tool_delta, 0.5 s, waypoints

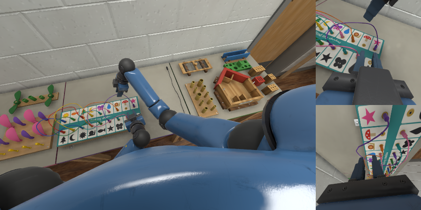R -239 611 398, -42 90 -7, 32 8 -94, 23. L -156 642 271, -38 55 74, 89 0 46, 23. Base. Camera 769, 0 89 46, 100 0 0

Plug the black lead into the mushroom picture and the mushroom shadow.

R619418440504522482500 L498563516498492512500 B500500500
